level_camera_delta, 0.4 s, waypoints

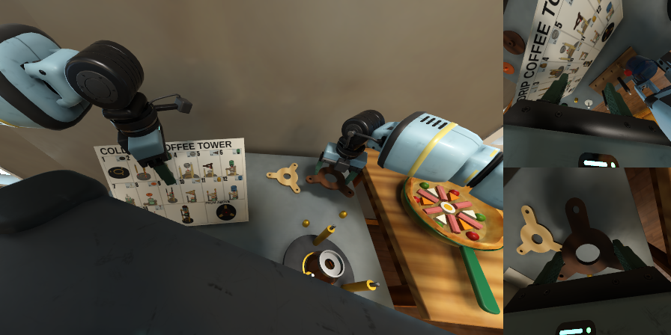R 278 475 341, 1 100 0, 91 -1 -42, 91. L -200 314 249, 0 100 0, 41 0 -91, 68. Base. Head 20 52. Camera 1357, 0 78 62, 100 0 0

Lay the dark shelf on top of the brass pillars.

R433384441499463500494 L500500500500500500500 B499500500
